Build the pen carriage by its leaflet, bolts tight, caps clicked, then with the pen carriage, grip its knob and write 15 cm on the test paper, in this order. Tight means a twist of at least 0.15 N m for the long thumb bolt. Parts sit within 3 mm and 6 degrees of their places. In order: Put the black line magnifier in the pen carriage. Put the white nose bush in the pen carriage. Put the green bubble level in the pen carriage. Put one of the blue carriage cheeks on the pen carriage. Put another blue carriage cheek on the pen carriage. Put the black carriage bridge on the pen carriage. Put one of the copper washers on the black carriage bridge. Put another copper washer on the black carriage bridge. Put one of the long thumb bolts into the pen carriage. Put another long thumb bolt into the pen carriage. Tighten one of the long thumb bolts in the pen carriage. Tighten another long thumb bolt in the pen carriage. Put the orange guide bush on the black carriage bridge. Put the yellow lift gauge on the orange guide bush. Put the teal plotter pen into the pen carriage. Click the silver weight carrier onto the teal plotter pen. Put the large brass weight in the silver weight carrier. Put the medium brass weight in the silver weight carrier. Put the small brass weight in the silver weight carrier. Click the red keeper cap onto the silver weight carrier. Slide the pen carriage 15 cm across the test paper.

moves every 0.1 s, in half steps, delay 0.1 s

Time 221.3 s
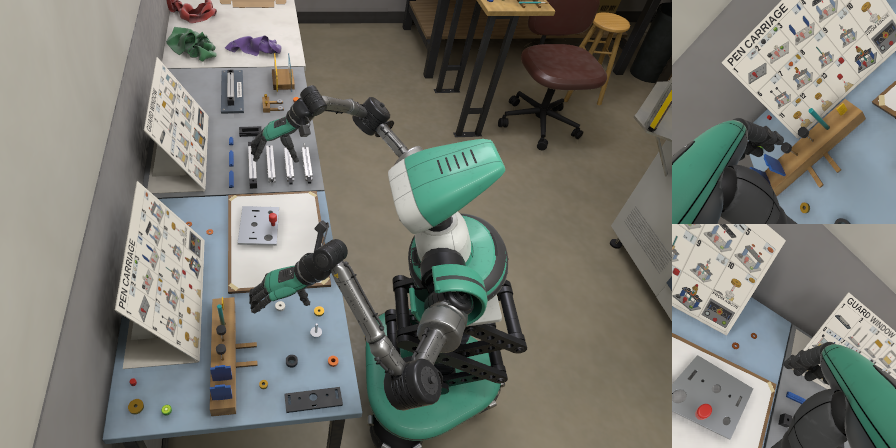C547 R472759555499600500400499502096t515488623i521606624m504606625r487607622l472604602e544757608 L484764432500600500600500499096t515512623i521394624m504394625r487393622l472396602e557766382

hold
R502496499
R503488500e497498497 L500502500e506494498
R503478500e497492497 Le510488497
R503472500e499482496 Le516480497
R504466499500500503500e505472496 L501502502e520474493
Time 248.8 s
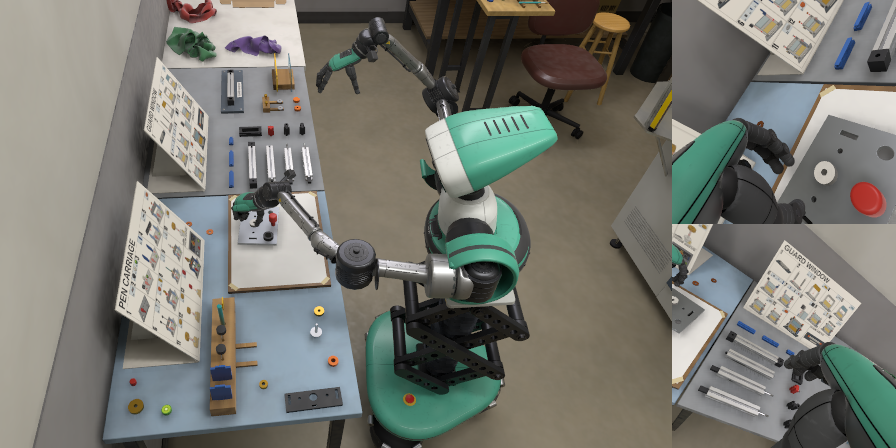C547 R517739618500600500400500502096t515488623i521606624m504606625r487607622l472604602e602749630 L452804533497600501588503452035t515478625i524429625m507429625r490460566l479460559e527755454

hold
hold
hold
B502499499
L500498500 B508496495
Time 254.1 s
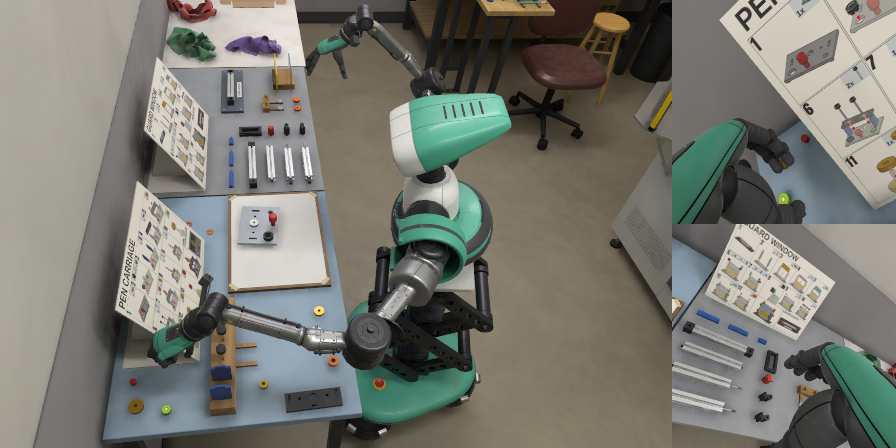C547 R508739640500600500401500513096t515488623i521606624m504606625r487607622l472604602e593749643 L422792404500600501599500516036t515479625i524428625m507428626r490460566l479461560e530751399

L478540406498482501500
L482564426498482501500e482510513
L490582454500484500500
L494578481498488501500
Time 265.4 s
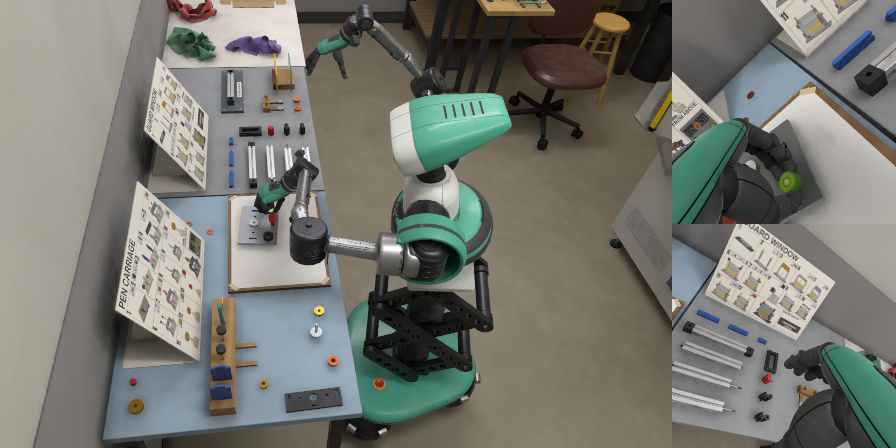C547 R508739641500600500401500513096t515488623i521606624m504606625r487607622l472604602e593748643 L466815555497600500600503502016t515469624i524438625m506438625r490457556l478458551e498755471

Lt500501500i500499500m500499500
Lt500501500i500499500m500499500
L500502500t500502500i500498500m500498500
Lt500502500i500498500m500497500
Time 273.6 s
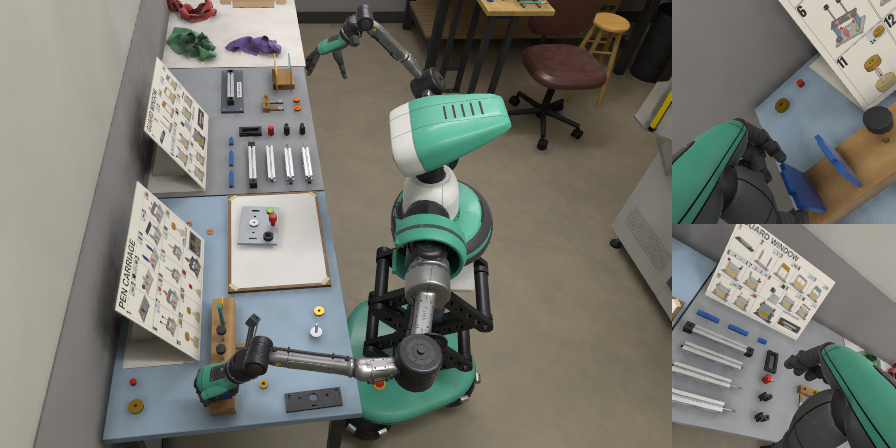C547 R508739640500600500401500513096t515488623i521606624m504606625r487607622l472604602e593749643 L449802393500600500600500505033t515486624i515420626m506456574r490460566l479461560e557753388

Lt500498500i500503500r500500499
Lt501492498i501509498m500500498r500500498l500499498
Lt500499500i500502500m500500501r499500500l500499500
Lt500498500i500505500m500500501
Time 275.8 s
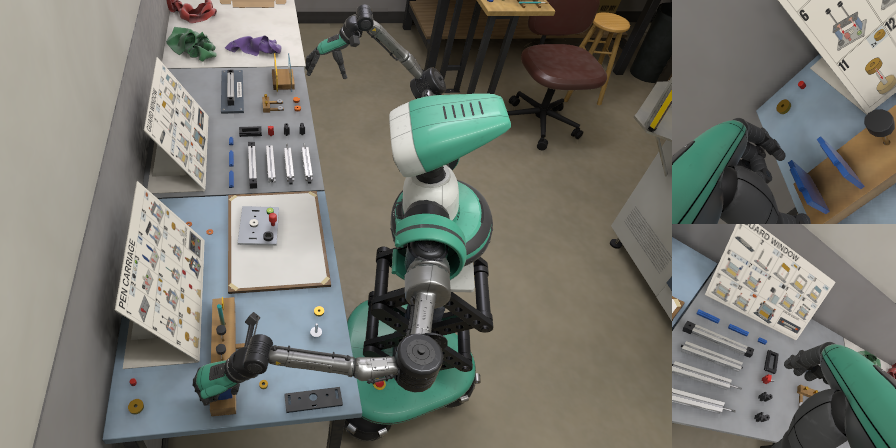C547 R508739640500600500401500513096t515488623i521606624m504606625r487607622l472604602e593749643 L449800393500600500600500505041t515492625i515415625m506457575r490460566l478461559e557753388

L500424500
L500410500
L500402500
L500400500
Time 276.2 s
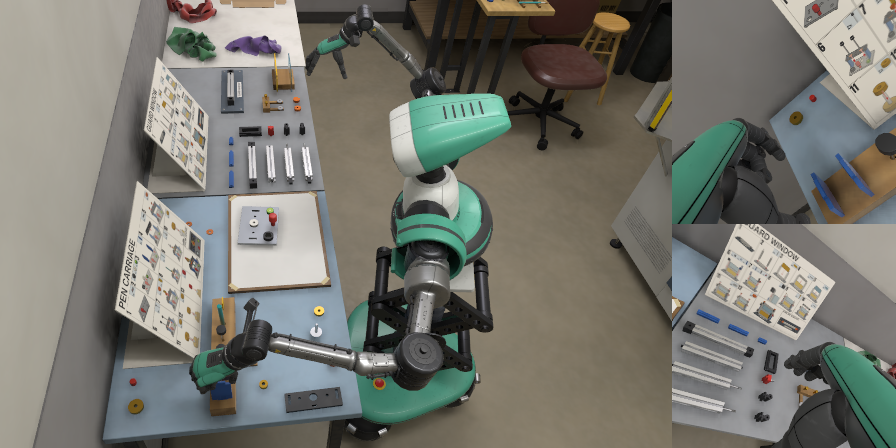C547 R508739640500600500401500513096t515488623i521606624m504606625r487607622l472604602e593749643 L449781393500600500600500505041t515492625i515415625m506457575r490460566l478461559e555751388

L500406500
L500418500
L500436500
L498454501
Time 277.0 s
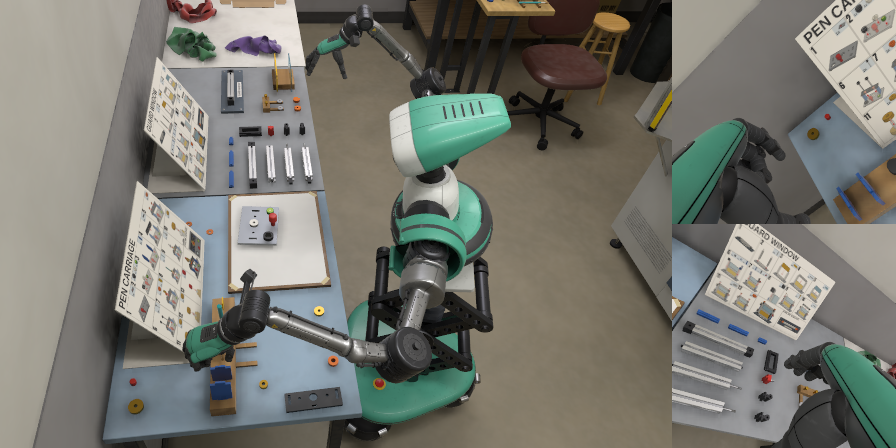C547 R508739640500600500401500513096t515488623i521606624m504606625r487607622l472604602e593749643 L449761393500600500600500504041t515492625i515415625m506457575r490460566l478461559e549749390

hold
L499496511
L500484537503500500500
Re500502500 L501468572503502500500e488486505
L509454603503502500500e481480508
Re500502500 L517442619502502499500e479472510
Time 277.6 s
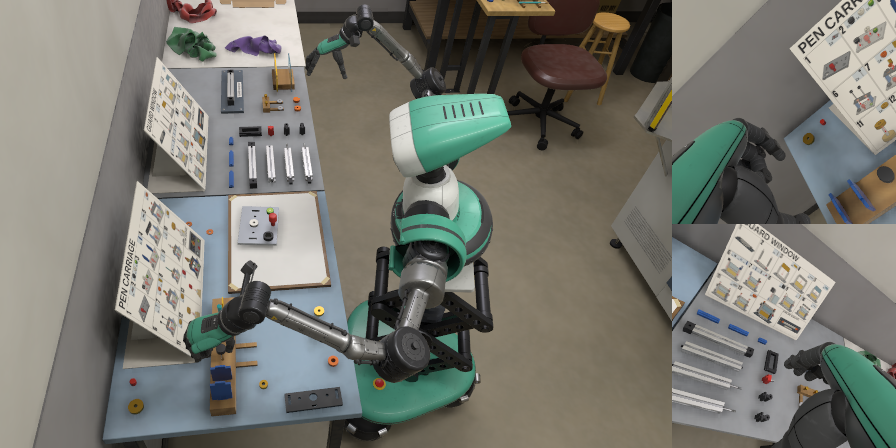C547 R508739640500600500401500513096t515488623i521606624m504606625r487607622l472604602e593749643 L449759400500600502600500504041t515492625i515415625m506457575r490460566l478461559e548748391

L526444620e482472513
L531448605500500500500e483468511
L531462583497498500500e489474509
L524474553497498500500e492480506
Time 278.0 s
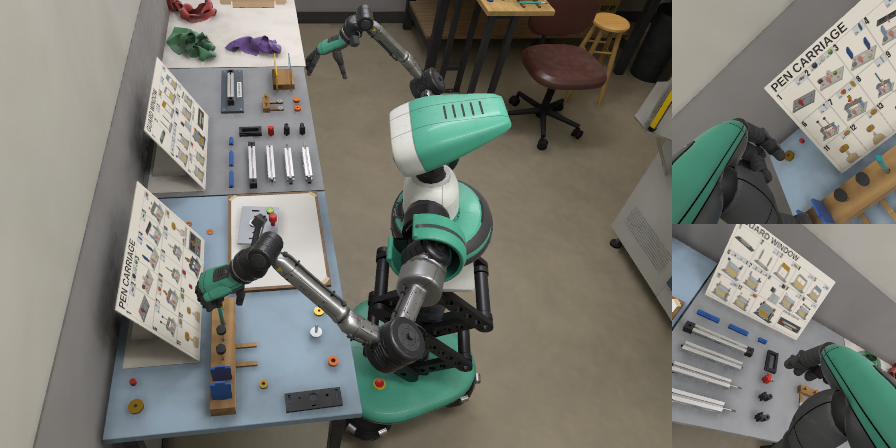C547 R508740641500600500401500513096t515488623i521606624m504606625r487607622l472604602e593749643 L453748423500600502600500504041t515492625i515415625m506457575r490460566l478461559e544743393

L514486525
hold
hold
L500500500500500500500
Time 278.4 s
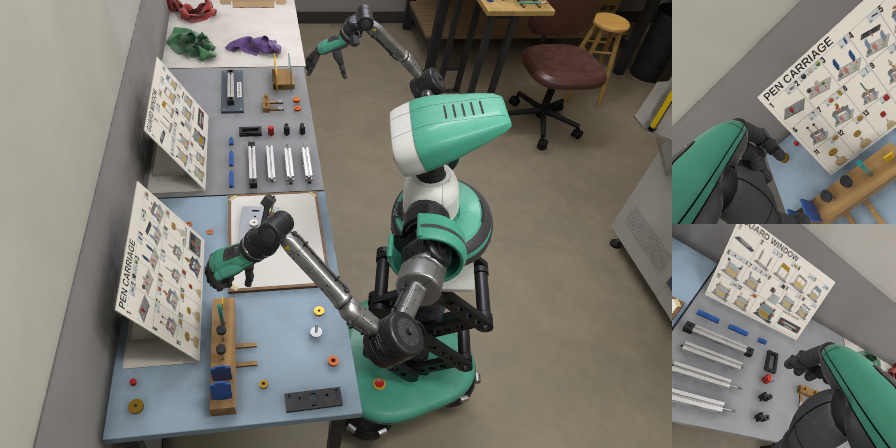C547 R508739640500600500401500513096t515488623i521606624m504606625r487607622l472604602e593749643 L456744430500600500600500505041t515492625i515415625m506457575r490460566l478461559e543740393

hold
L499500498
L497508487
L495518473
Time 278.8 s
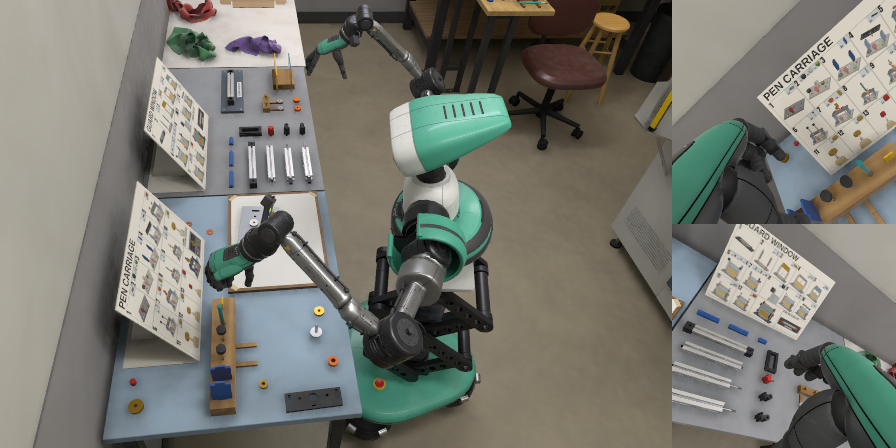C547 R508739640500600500401500513096t515488623i521606624m504606625r487607622l472604602e593749643 L456744430500600500600500505041t515492625i515415625m506457575r490460566l478461559e543740393

L494538455
L491558442
L489576431
L486582425
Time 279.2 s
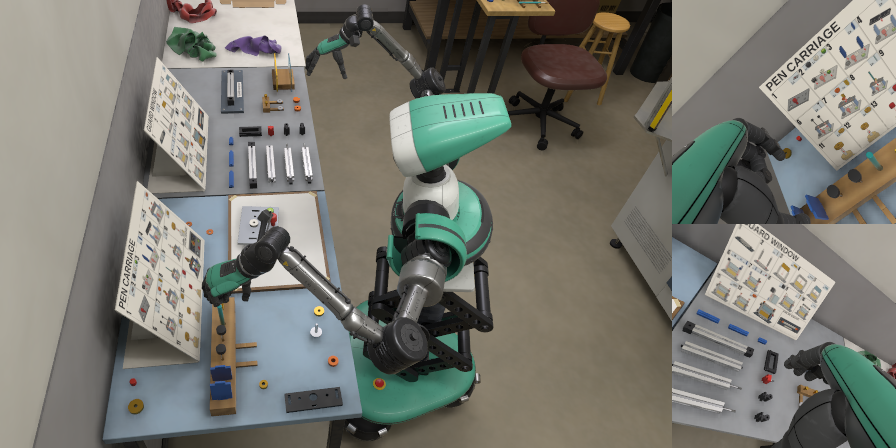C547 R508739640500600500401500513096t515488623i521606624m504606625r487607622l472604602e593749643 L455753420500600500600500505041t515492625i515415625m506457575r490460566l478461559e548745391

L487586422
L486588425
L489590428
L489588431
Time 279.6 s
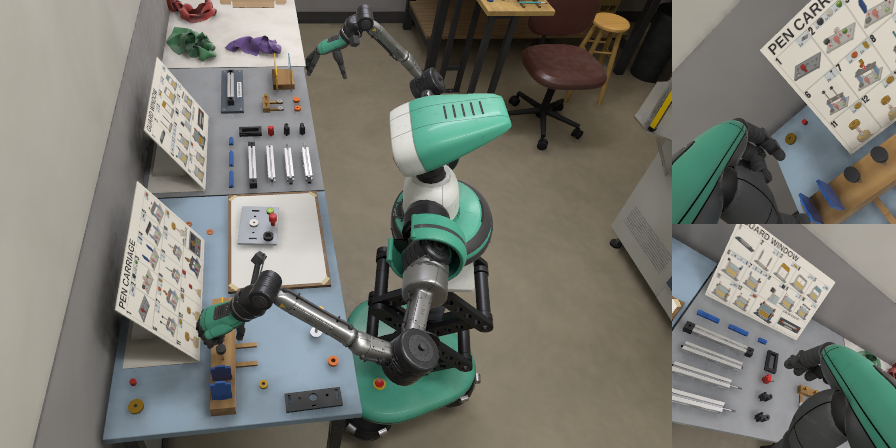C547 R508739640500600500401500513096t515488623i521606624m504606625r487607622l472604602e593749643 L452771405500600500600500505041t515492625i515415625m506457575r490460566l478461559e555751389

L489582438
L492572447
L495554463
L496536480
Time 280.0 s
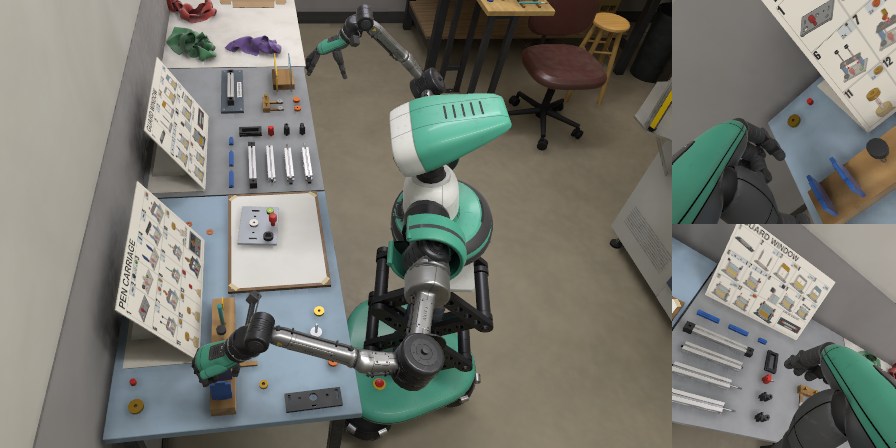C547 R508739640500600500401500513096t515488623i521606624m504606625r487607622l472604602e593749643 L450785394501600500600499505041t515492625i515415625m506457575r490460566l478461559e557752388

L498518491
hold
hold
hold
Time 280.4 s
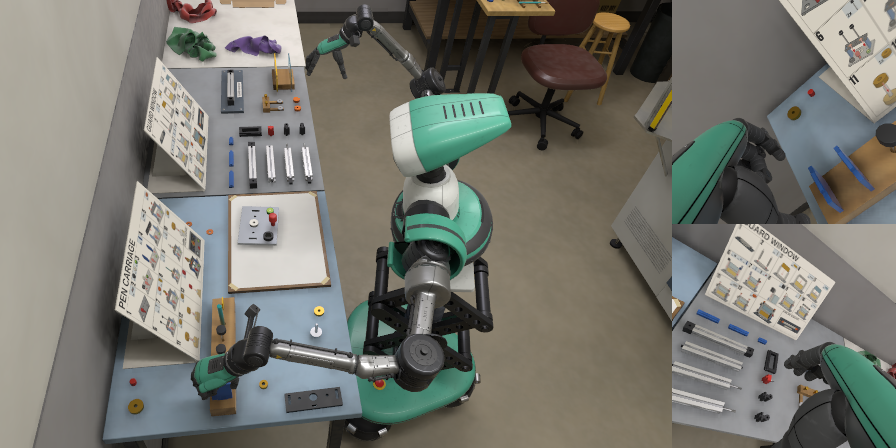C547 R508739640500600500401500513096t515488623i521606624m504606625r487607622l472604602e593749643 L449790391500600500600500505041t515492625i515415625m506457575r490460566l478461559e557753388

L502502506496498501500
L502506512493496501500
L504510520489494499500
L502514524486492499500
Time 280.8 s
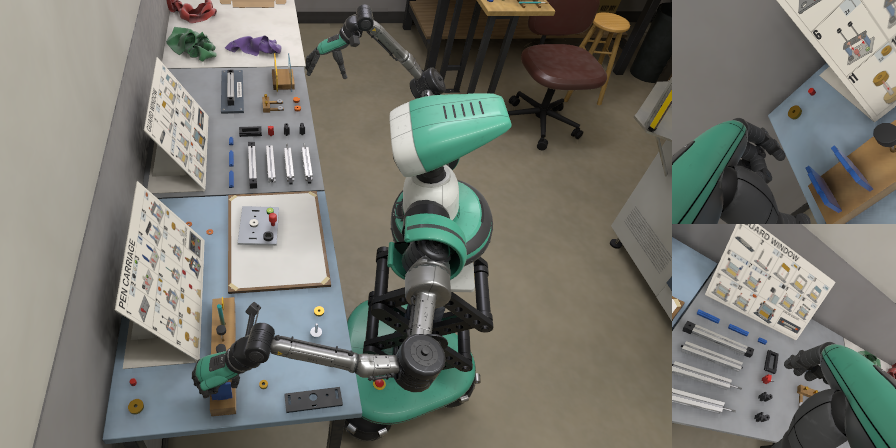C547 R508739640500600500401500513096t515488623i521606624m504606625r487607622l472604602e593749643 L450791392500600497600500507041t515492625i515415625m506457575r490460566l478461559e558753388

L502516527484492500500
L502516524484494500500
L503518516
L502522506496498498500
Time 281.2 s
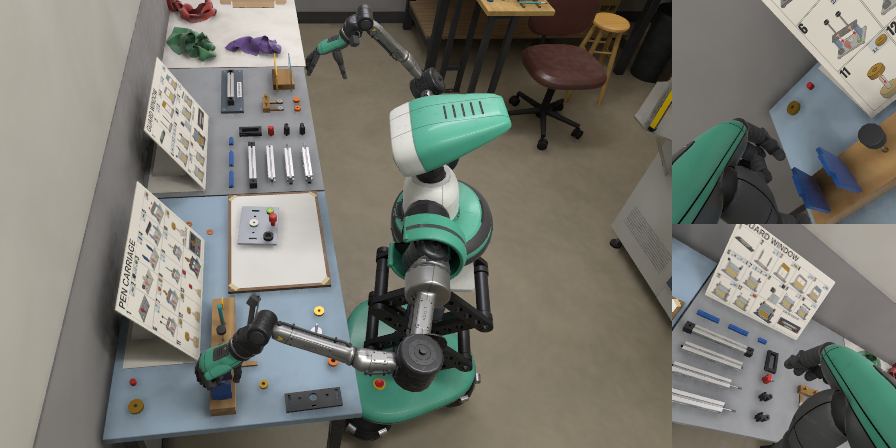C547 R508739640500600500401500513096t515488623i521606624m504606625r487607622l472604602e593749643 L450794397501599486599501511041t515492625i515415625m506457575r490460566l478461559e557753388

L502526499
L502528496
L502528496
L502522496
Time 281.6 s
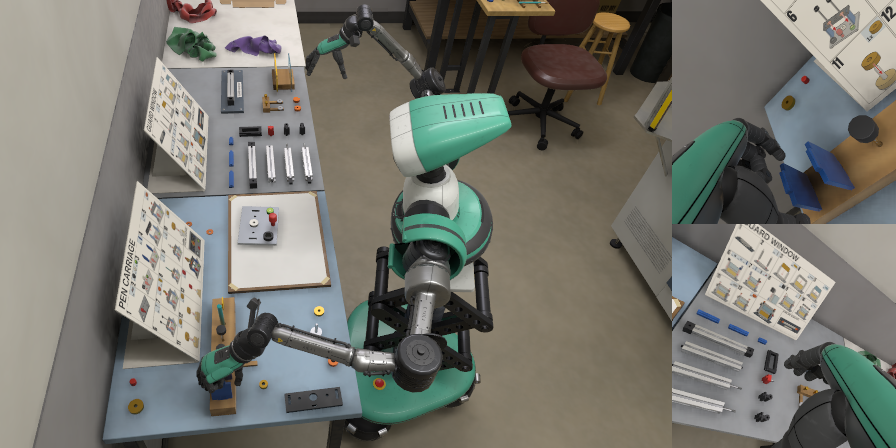C547 R508739640500600500401500513096t515488623i521606624m504606625r487607622l472604602e593749643 L451801397502599486599500512041t515492625i515415625m506457575r490460566l478461559e557753388

L500512497
hold
L500500500
Lt500497500i500503500
Lt500491500i500509500
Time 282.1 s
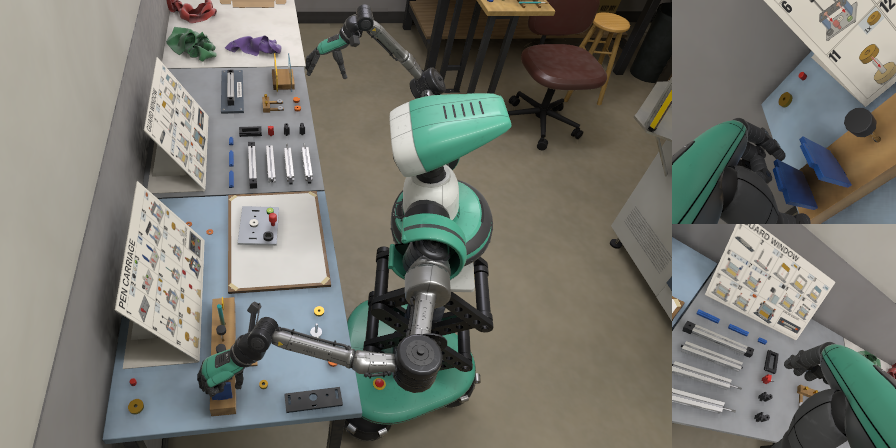C547 R508739640500600500401500513096t515488623i521606624m504606625r487607622l472604602e593749643 L450802396501599486599500512041t515492625i515415625m506457575r490460566l478461559e557753388

Lt500488500i500512500
Lt500489500i500511500
Lt500502500i500501500
Lt501496499i501507499m500500498r500500498l501499499
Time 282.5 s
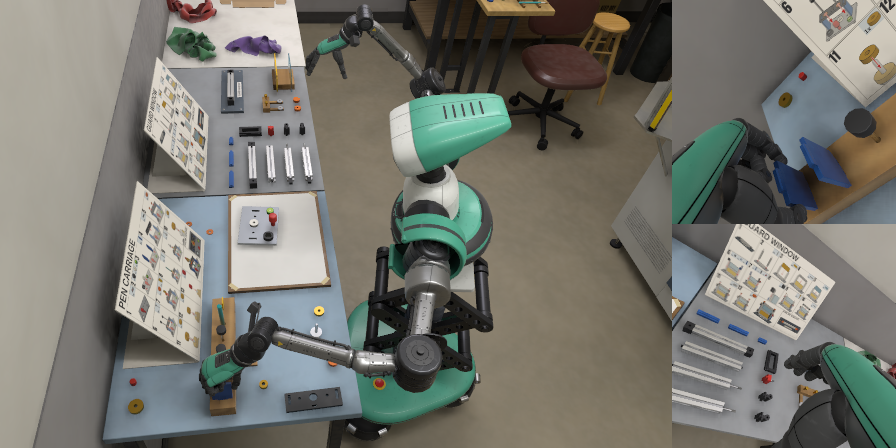C547 R508739640500600500401500513096t515488623i521606624m504606625r487607622l472604602e593749643 L450802396501599486599500512029t514483625i515423626m506457575r490460566l478461559e557753388

Lt502487497i502515497m500500497r500500497l501499497
Lt501481496i502519496m500500497
Lm500500497r500500497l501500497
Lt501480496i502521495m500500497r500500497
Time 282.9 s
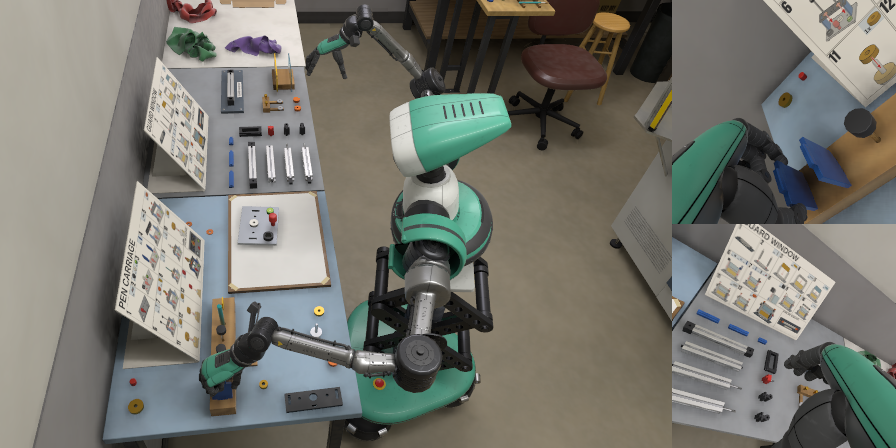C547 R508739640500600500401500513096t515488623i521606624m504606625r487607622l472604602e593749643 L450802396501599486599500512027t515482624i515425625m506456572r490460563l479460557e557753388

Lm500500497l500500498
Lm500500497r500500497l500500498
Lm500500497l500500498
hold
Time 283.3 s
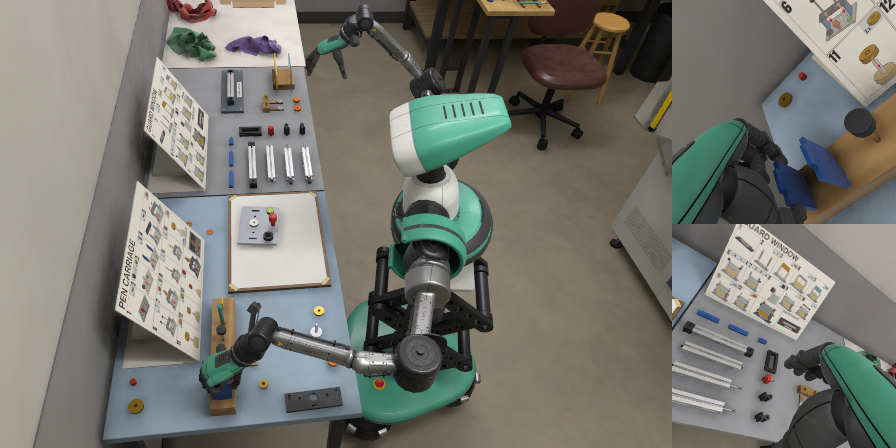C547 R508739640500600500401500513096t515488623i521606624m504606625r487607622l472604602e593749643 L450802396501599486599500512027t515482624i515425625m506456568r490460560l479460554e557753388

L500490500m500500497r500499497l500499498
L500476500
L500454500
L500434500501500502500m500499498r500499499l500499499
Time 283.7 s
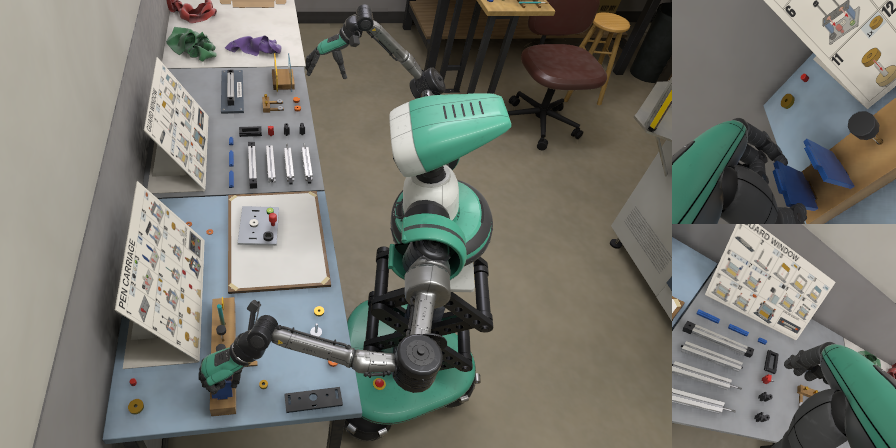C547 R508739640500600500401500513096t515488623i521606624m504606625r487607622l472604602e593749643 L450799396501599486599500512027t515482624i515425625m506456565r490459557l478459552e557753388

L501416510
L504408526503502500500
L510420555r500499499
L516450584502504499500
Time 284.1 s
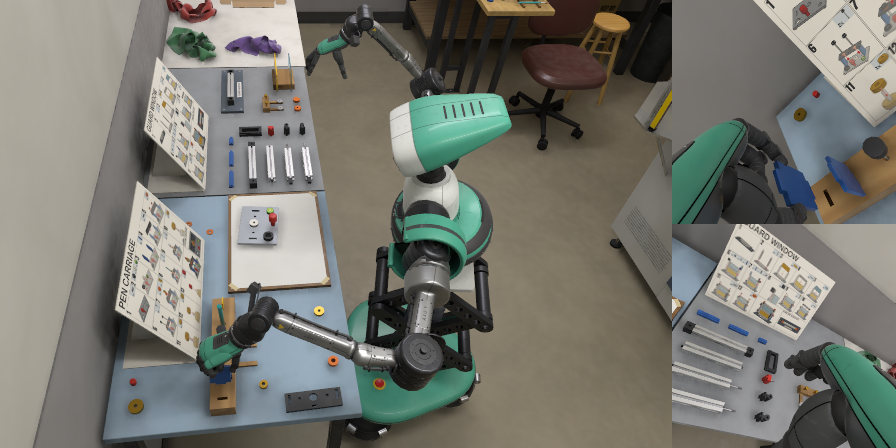C547 R508739640500600500401500513096t515488623i521606624m504606625r487607622l472604602e593749643 L451781401500599487599501511027t515482624i515425625m506455563r490458556l478459551e555751388

L520480604503504500500
L521494611504502499500
L521500611504502499500
L521502611e468486509
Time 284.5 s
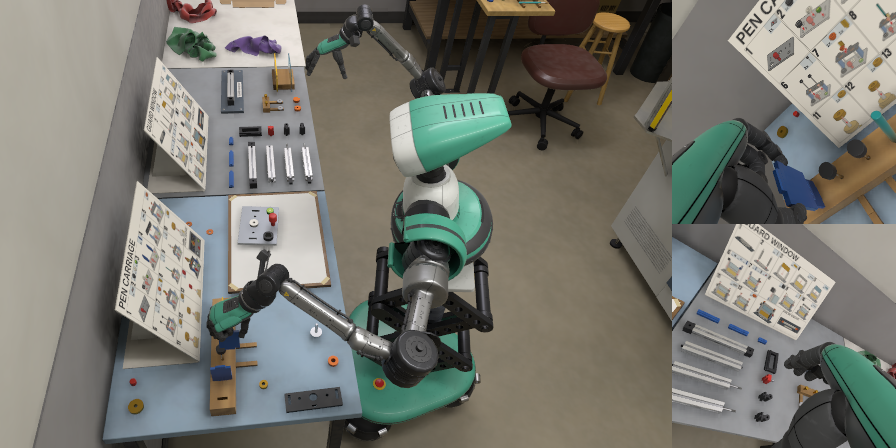C547 R508739640500600500401500513096t515488623i521606624m504606625r487607622l472604602e593749643 L454779420500599489600501510027t515482624i515425625m506455563r490458556l478459551e553751389

Re504496499 L522502612503502497500e463480513
Re503500500 L522500612504502499500e459476516
L521502611504502499500e450480519
L516504612503504500500e443478525
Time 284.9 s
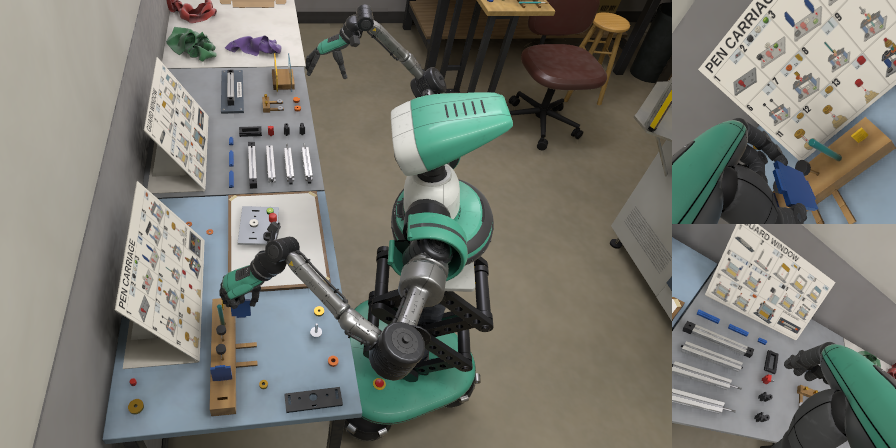C547 R508739640500600500401500513096t515488623i521606624m504606625r487607622l472604602e593748643 L459779443500600491600501509027t515482624i515425625m506455563r490458556l478459551e546747391

L513506612e438476532
L511508612504502499500e433474538
L511510612504502499500e431474548
L508512611504502499500e430476554
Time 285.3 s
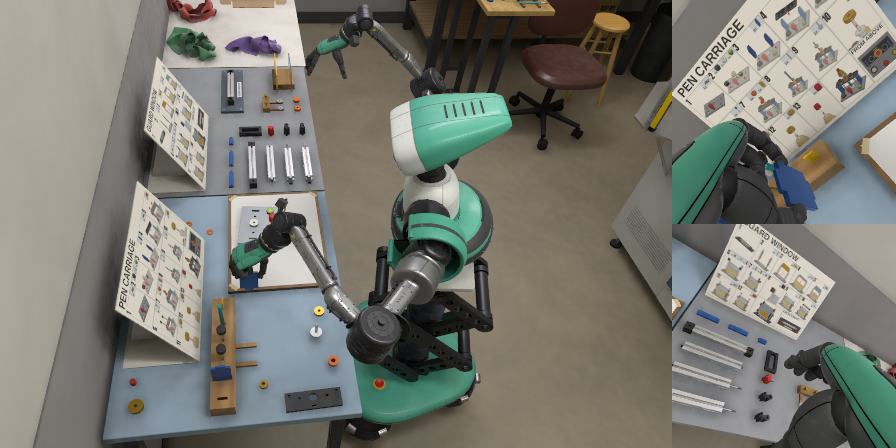C547 R508739640500600500401500513096t515488623i521606624m504606625r487607622l472604602e593749643 L461781468500600493600500507027t515482624i515425625m506455563r490458556l478459551e530741400

L503512612504502499500e428476561
L502516611504502499500e432478571
L499516611503504500500e436480576
L497518610503504500500
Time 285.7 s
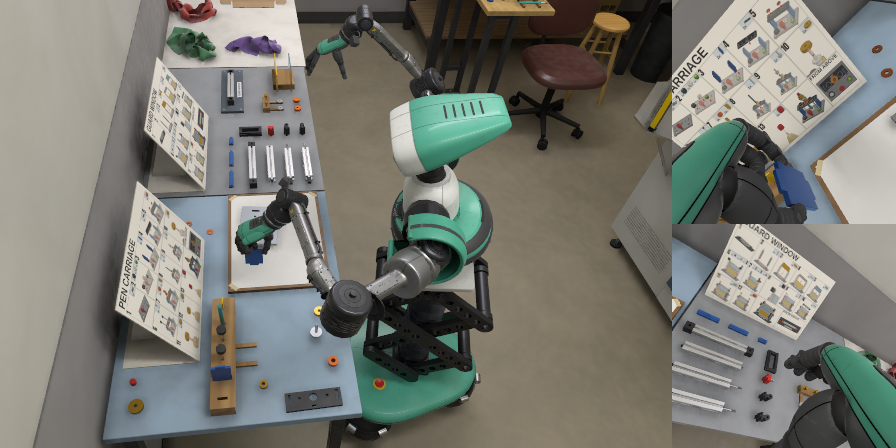C547 R508739640500600500401500513096t515488623i521606624m504606625r487607622l472604602e593749643 L461784490500600494600500505027t515482624i515425625m506455563r490458556l478459551e516737414

L497520610
L494522610503502500500
L490524608504502502500e455498593
L487524608506502500500
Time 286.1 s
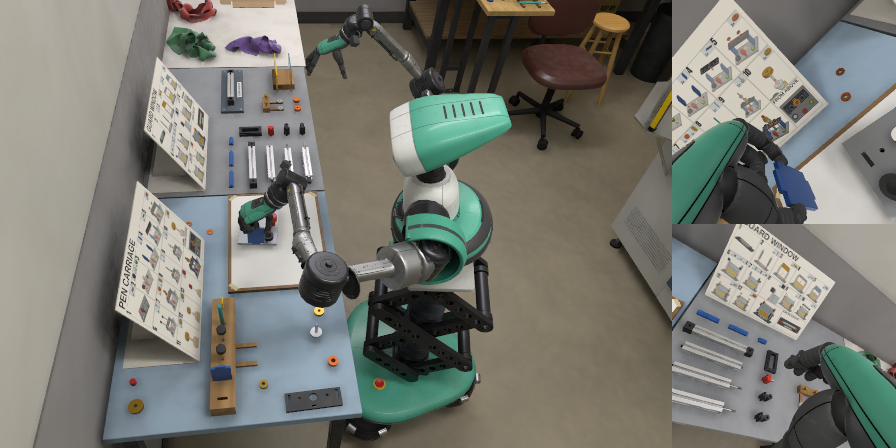C547 R508739640500600500401500513096t515488623i521606624m504606625r487607622l472604602e593749643 L459789513501600496600499504027t515482624i515425625m506455563r490458556l478459551e505736432

L487524608
L487526608503502500500
L487526608504502502500e482514599
L487524608504502502500e490512600
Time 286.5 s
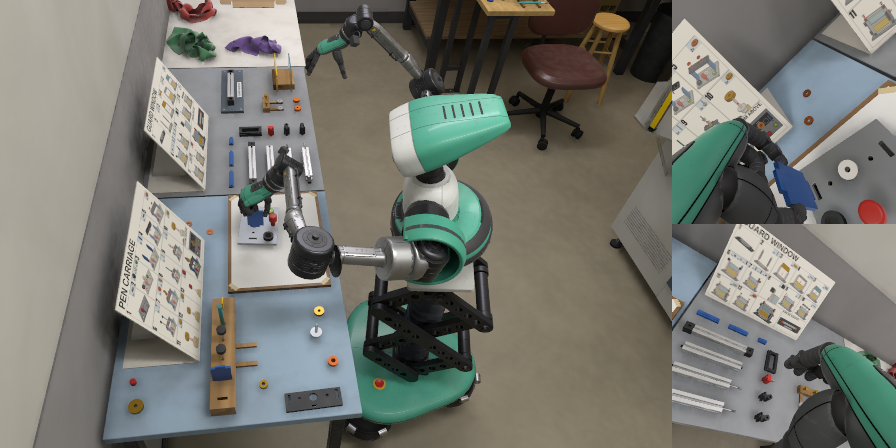C547 R508739640500600500401500513096t515488623i521606624m504606625r487607622l472604602e592749643 L456794535501600498600499503027t515482624i515425625m506455563r490458556l478459551e499739453

L488524600504502502500
L488524588503504500500
L489522570
L492518546
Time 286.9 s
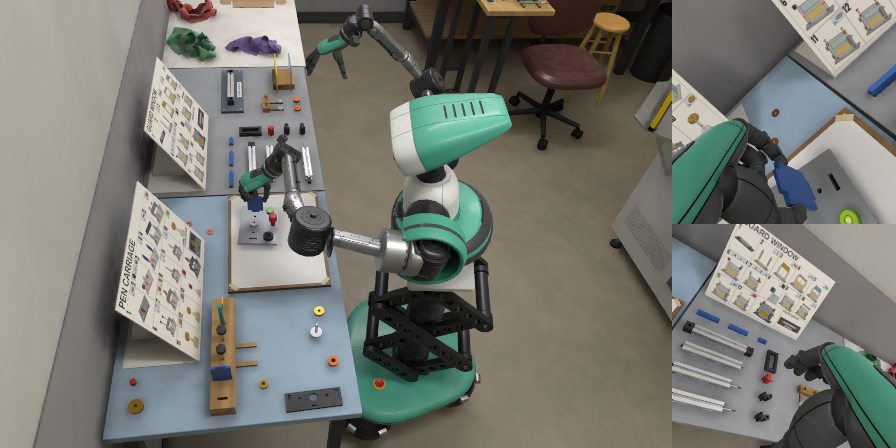C547 R508739641500600500401500513096t515488623i521606624m504606625r487607622l472604602e593749643 L454799553502600499600498501027t515482624i515425625m506455563r490458556l478459551e499743470

L495512525503500503500
hold
L500502500
hold
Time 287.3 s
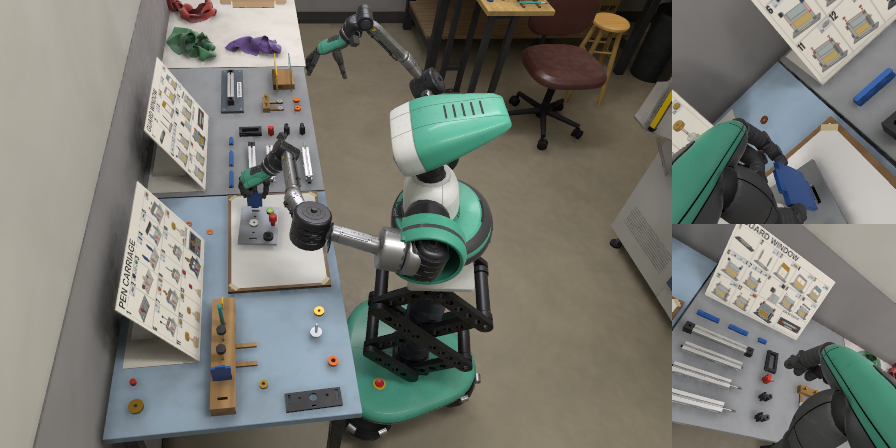C547 R508739640500600500401500513096t515488623i521606624m504606625r487607622l472604602e593749643 L453801557501600500600499501027t515482624i515425625m506455563r490458556l478459551e499744474

hold
L500506500502498499500t500480496r499499500
L502514499
L502516499502498499500
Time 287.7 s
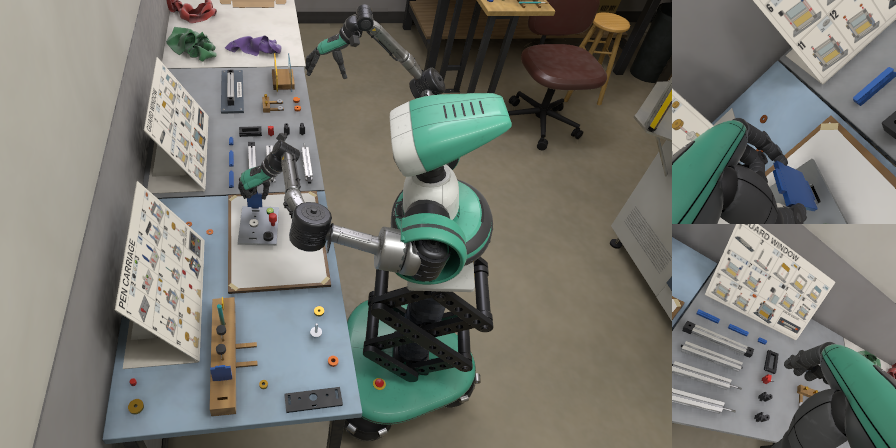C547 R508739641500600500401500513096t515488623i521606624m504606625r487607622l472604602e593749643 L453802557501600501600499502027t514482624i515425625m506455563r490457556l478459551e499744473

L500510497
L500506497
L502506499
L500510500
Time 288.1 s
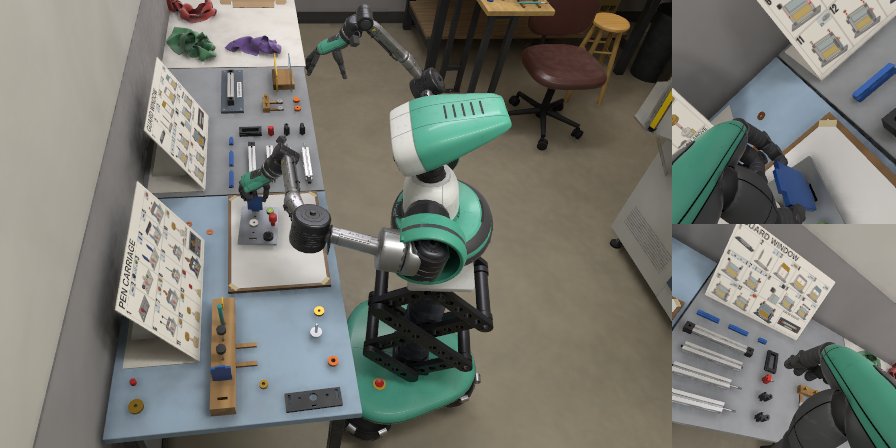C547 R508739640500600500401500513096t515488623i521606624m504606625r487607622l472604602e593749643 L453804556501600501600499502027t514482624i515425625m506455563r489457556l478459551e499746473

L500510500
hold
hold
hold
L500498500
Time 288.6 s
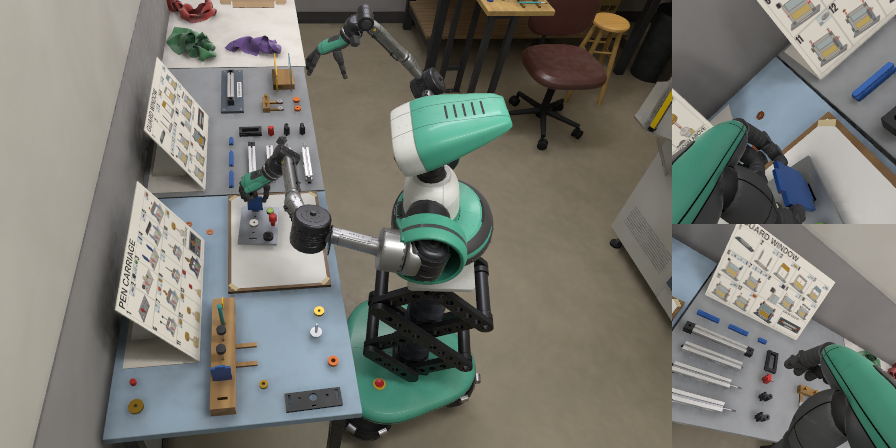C547 R508739640500600500401500513096t515488623i521606624m504606625r487607622l472604602e593749643 L453805556501600502600499502027t514482624i515425625m506455563r489457556l478459551e499746473

L500488500t503480496e501488502
L500480500e501484502
L498476501
L500482500
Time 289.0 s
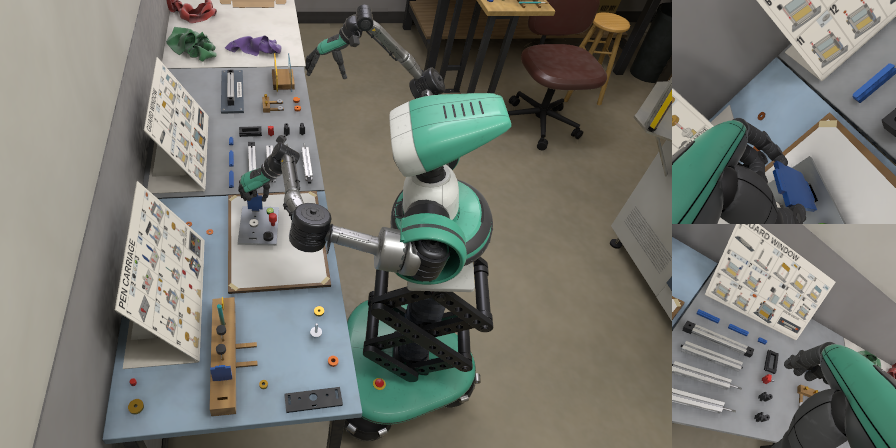C547 R507739641500600500401500513096t515488623i521606624m504606625r487607622l472604602e593749643 L453803556501600501600499502027t514482624i515425625m506455563r489457556l478459551e499745473

hold
hold
hold
L500508500
L503516500500498500500
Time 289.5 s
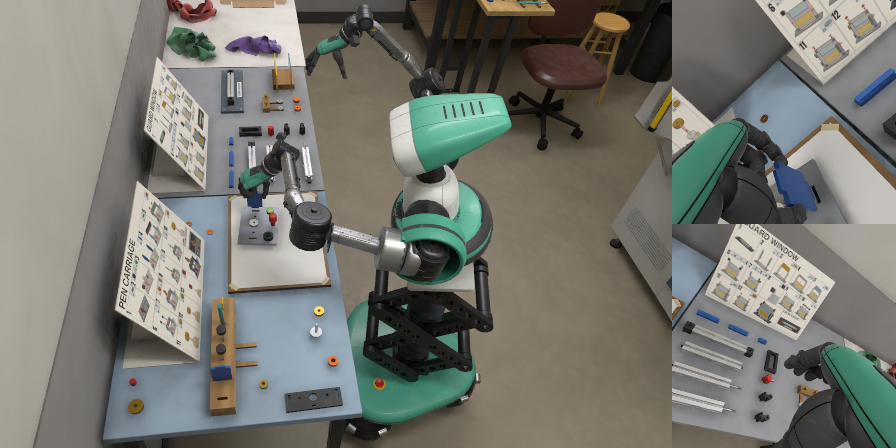C547 R508739640500600500401500513096t515488623i521606624m504606625r487607622l472604602e593749643 L453801556501600501600499502027t515483624i515425625m506455563r489457556l478459551e499744473

L503516500
L502510499
L499506498
L500506497
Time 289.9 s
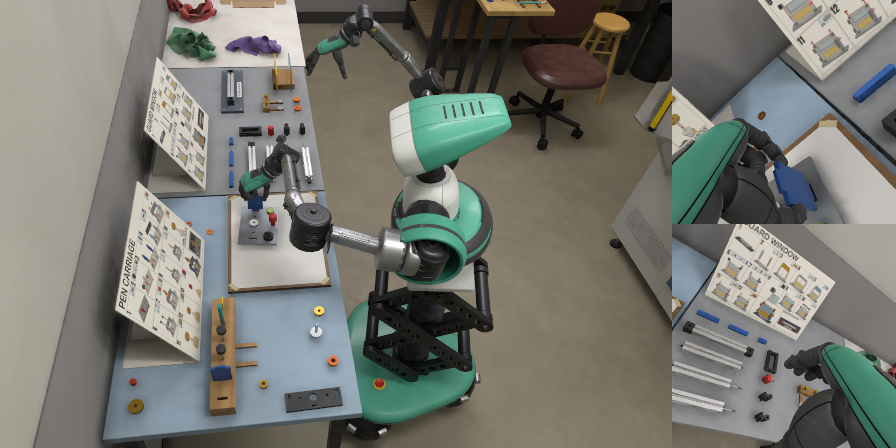C547 R508739641500600500401500513096t515488623i521606624m504606625r487607622l472604602e593749643 L454804557501600501600499503027t515483624i515425625m506455563r489457556l478459551e499745474

L500508500
L500510500
L500508500
hold
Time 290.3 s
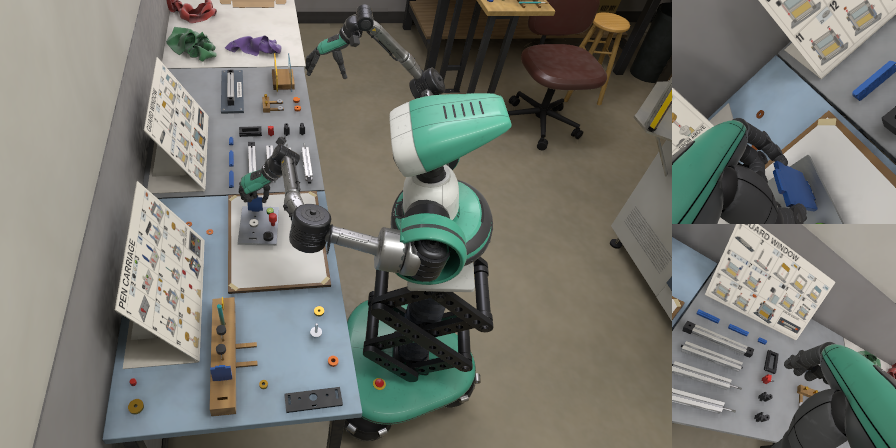C547 R508739640500600500401500513096t515488623i521606624m504606625r487607622l472604602e593749643 L453805556501600501600499503027t515483624i515425625m506455563r489457556l478459551e499746474

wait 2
Lt501490499i501510499
Lt500501500i500501500
Li500499500
Lt500501500i500499500
